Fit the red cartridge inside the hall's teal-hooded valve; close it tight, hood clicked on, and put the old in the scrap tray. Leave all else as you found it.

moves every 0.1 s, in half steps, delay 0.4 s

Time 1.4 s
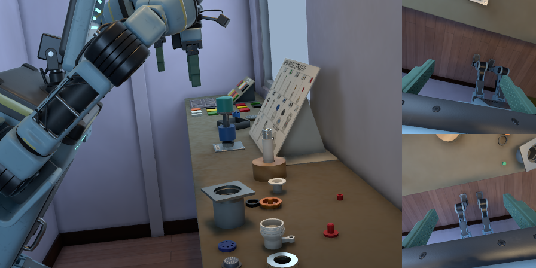C513 R493536542501600500507500400110e459511480 L465532632501600500507500400110e400501666

hold
B505502496
B517505488
B532509477
B544513468
B549514463
B548514464
B540512470
B528508479
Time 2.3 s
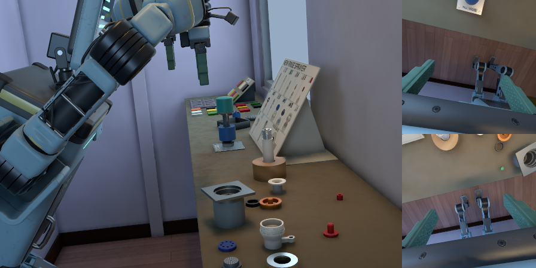C513 R501536539501600500502500400110e464511479 L478532630501600500502500400110e410501667

B512503491
hold
hold
hold
hold
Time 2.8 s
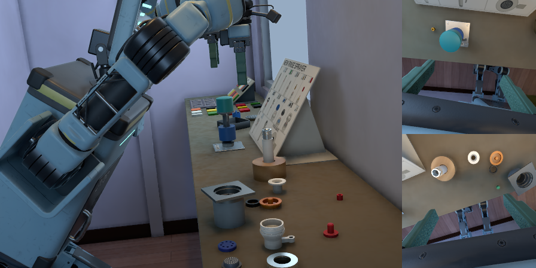C513 R522537532500600500491500400110e478511476 L509533625500600500491500400110e447501669

hold
hold
hold
L505514512500516500464
L514532525501532502500
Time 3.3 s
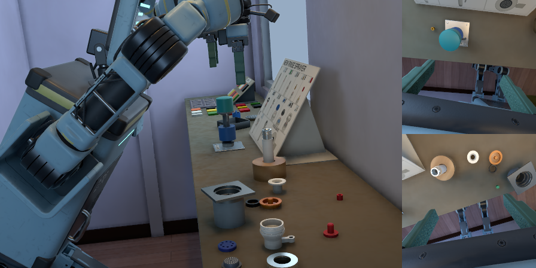C513 R521536532501600500491500400110e478511476 L507533625501600500491500400110e448501669

L519548541499538502500
L523558548500538500500
L521560548500538500500
L519556541500538500500
L513542527500538500500
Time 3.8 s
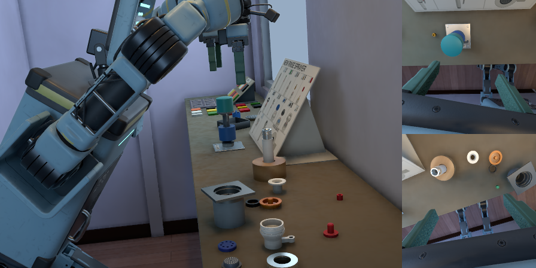C513 R521536532501600500491500400110e478511476 L509537629500600500476500403087e449503671

L507528512500534500500
L503514505500520500500
hold
L500500500
hold
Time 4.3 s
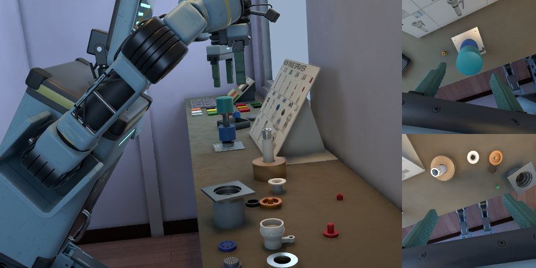C513 R521536532501600500491500400110e478511476 L514551639500600500443500418074e452514681

hold
L496520499501516498500
L493540496501532498500
L493556496500538500500
L497562497500538500500
L498552499499536502500
L498536499499534502500
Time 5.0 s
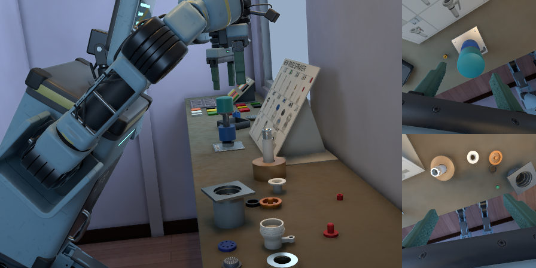C513 R521536532501600500491500400110e478511476 L514554639500600500435500424074e452517682

L500518500500522500500
hold
hold
L500500500500498500460
L500500500500498500460
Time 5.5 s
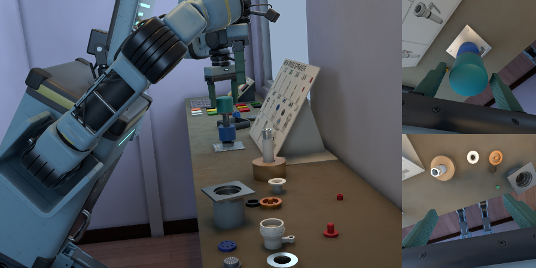C513 R521536532501600500491500400110e478511476 L513568639500600500413500451074e454524686

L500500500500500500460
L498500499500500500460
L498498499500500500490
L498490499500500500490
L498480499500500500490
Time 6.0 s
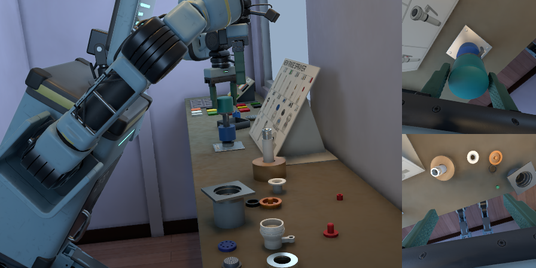C513 R521536532501600500491500400110e478511476 L513568639500600500411500454056e454524687

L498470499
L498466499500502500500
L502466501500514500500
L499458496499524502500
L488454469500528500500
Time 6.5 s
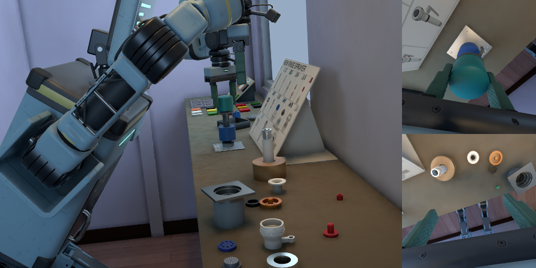C513 R521536532501600500491500400110e478511476 L513566639500600500411500454055e453524687

L476460439500530500500
L464480417500530500500
L461506405500530500500
L462532408498530499500e524484476
L466556417498530501500
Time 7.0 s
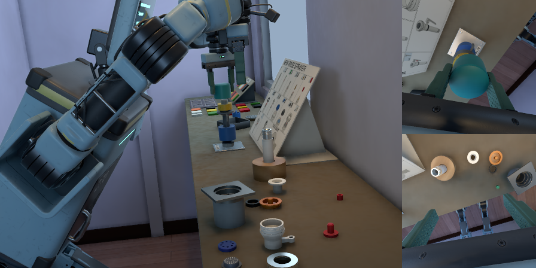C513 R521536532501600500491500400110e478511476 L511555634500600500404500470055e454519683

L472578438498528501500
L481594457498528501500
L488604476498530499500
L495608488500530500500
L497602497500530500500
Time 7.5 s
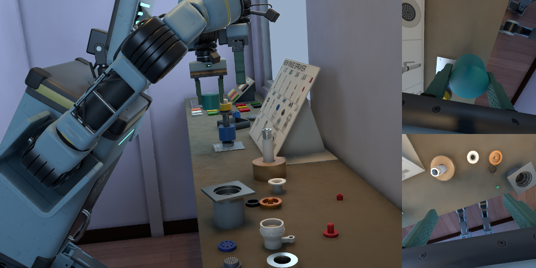C513 R521536532501600500491500400110e478511476 L501562611500600500400500499055e459512676

L498592499498530499500
L498570499498530499500
L500546500500528500500
L500528500500516500500
L500518500
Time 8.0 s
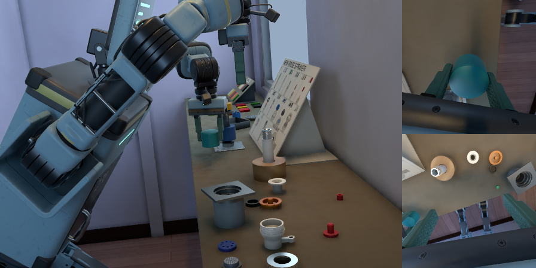C513 R521536532501600500491500400110e478511476 L499591606500600500404500527055e468518675

L500510500
hold
hold
L502500501500500500500
hold
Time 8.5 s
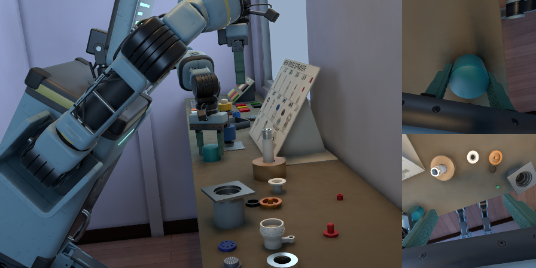C513 R521536532501600500491500400110e478511476 L499600606501600500409501542055e472523675

hold
hold
L500500500500500500513
hold
hold
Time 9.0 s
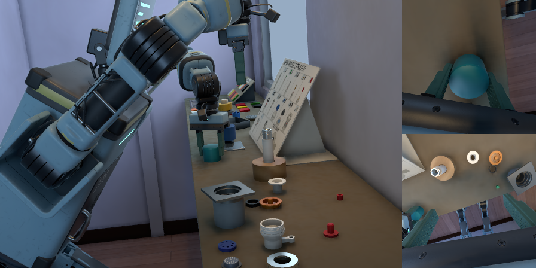C513 R521536532501600500491500400110e478511476 L500600606501600499409501542055e472523675

hold
hold
L498490499500498500500
L498474499
L500448500502498501500
L499424502
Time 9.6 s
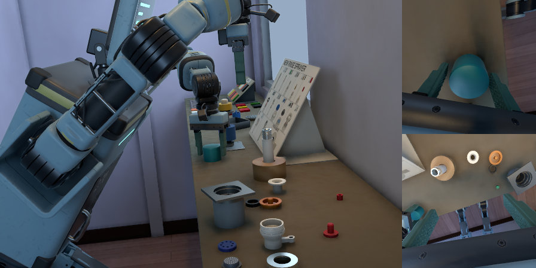C513 R521536532501600500491500400110e478511476 L500600606501600499409501542068e472523675

L501408502500496500500
L503402505
L508404515499498502500
L513408527499498502500
L520420545500496500500
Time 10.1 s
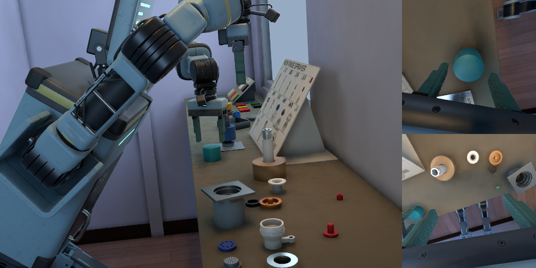C513 R521536532501600500491500400110e478511476 L499586606500600500409500541068e468519675

L527434564
L531454578502498501500
L536474585502498501500e490530528
L539496588502496501500
L539514588
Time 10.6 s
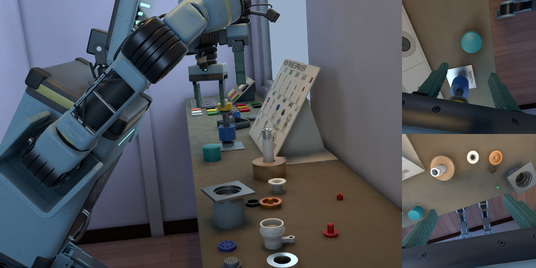C513 R521536532501600500491500400110e478511476 L503561614500600499407501538068e460515677

L525536564
L511558528501498498500
L503558505501496498500
L500542500
L500522500500530500500
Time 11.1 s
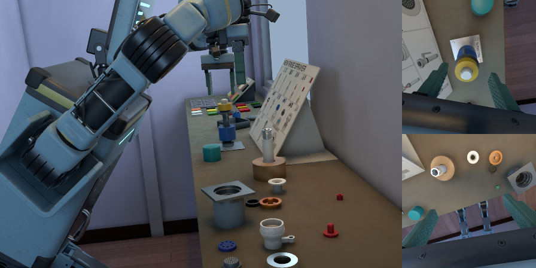C513 R521536532501600500491500400110e478511476 L512558637500600499407500536068e456523685

L500508500500572500500
L500502500500594500500
L500500500500600500500
L500500500500602500500e508514502
L500498500500602500500
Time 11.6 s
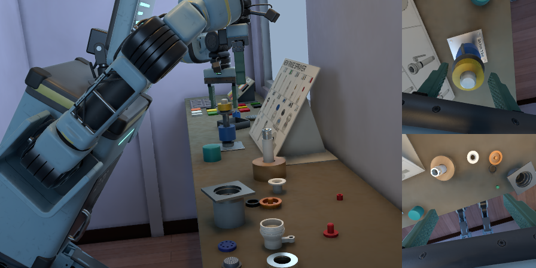C513 R521536532501600500491500400110e478511476 L513569639500600499413500550068e455529689

L500500500500600500500
L500500500500600500500
L500500500500572500500
L500500500500530500500
hold
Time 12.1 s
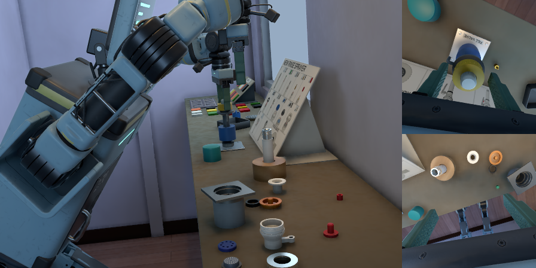C513 R521536532501600500491500400110e478511476 L513569639500600500490500600068e457532689

hold
L500500500500498500475
hold
hold
hold
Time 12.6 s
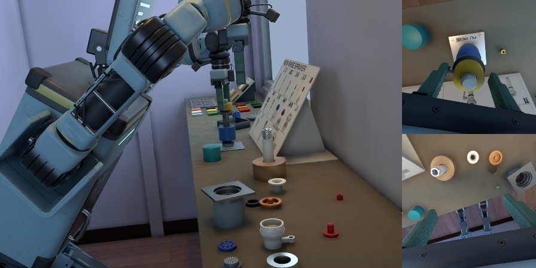C513 R521536532501600500491500400110e478511476 L513570639500600500532500595068e457533689

L500500500500500500492
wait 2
L500500500500468500504
L500500500500422500500e498496499
L500500500500396500500
L500500500500392500500
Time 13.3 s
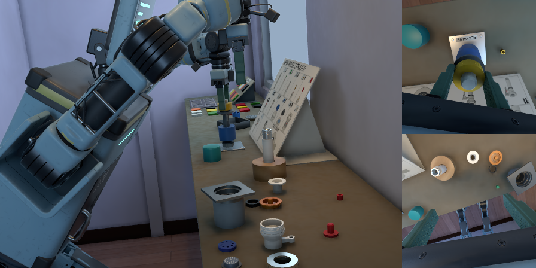C513 R521536532501600500491500400110e478511476 L513570639500600500531500595047e457533689

L502500501500392500500
L502500501500390500500e496494499
L499500502500390500500
L499500502502390501500
L499500502502390501500
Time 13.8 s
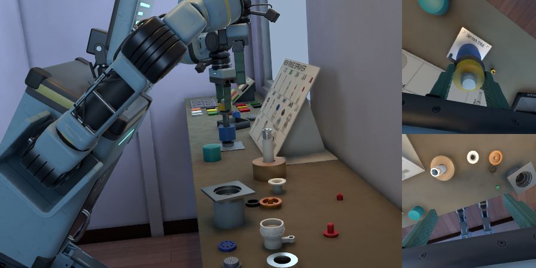C513 R521536532501600500491500400110e478511476 L513569639500600500454500589047e457531689

L499500502502390501500
L499500504502390501500
L497500503502390501500e495490496
L497500503502390501500
L497500503502390501500
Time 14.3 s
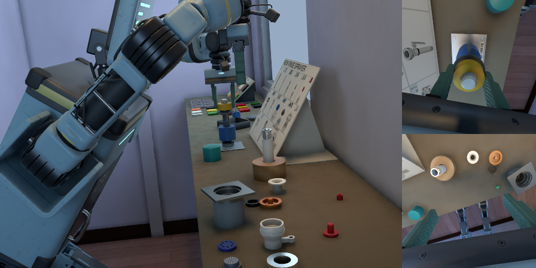C513 R521536532501600500491500400110e478511476 L513569639500600499400500505047e455528688

L497500503502390501500
L496500501502390501500
L496500501502390501500
L496500501501390502500
L496500501501392502500e493478490
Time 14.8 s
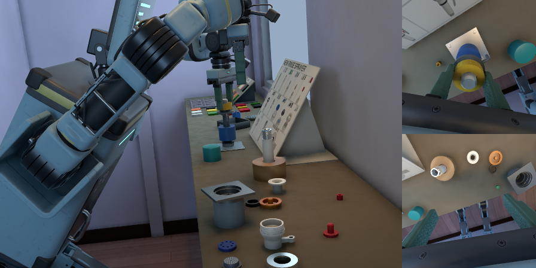C513 R521536532501600500491500400110e478511476 L514569639501600499446500416047e453524687

L494500500501392502500
L494500498501390502500
L494500498501390502500
L494498498501390502500
L496498499501390502500
